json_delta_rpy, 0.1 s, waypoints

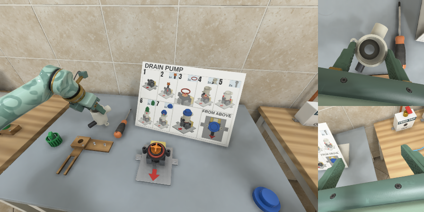R 433 -422 389, 77 -8 -64, -8 -100 3, 110. L 600 340 110, 44 -9 -90, -23 -97 -1, 57. Base. Head 8 39. Camera 193 11 488, 77 10 -63, 13 -99 0

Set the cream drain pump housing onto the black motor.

{"right": {"position": {"x": -0.1, "y": -0.1, "z": 0.0}}, "left": {"position": {"x": -31.1, "y": -57.1, "z": 23.1}, "rotation": {"roll": -0.5, "pitch": 0.0, "yaw": 2.3}, "grip": 0.42}, "base": {"forward": 0.0, "left": -0.7, "turn_left": 0.0}, "head": {"pan": -0.5, "tilt": 0.1}}
